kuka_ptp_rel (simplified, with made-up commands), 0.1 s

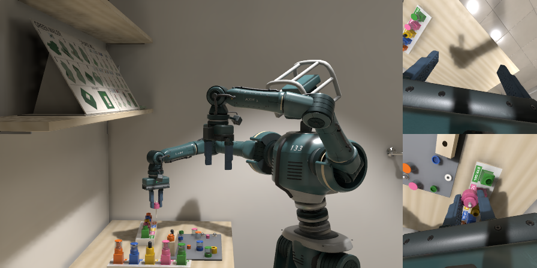R joints 101 78 -108 88 -87 83 -83, 429 -500 1027, -1 0 -100, 100 4 -1, 28. L joints 132 23 -113 76 127 -96 47, 488 129 1289, 0 0 -100, 0 100 0, 110. Torso joints 490. Base. Camera 1217 1366 1485, -48 -88 -7, -88 48 0

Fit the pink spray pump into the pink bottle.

R: PTP_REL {A1 -0.73, A2 -0.91, A3 0.36, A4 -3.93, A5 0.73, A6 -0.25, A7 -8.65}
R: GRIP(0.0)
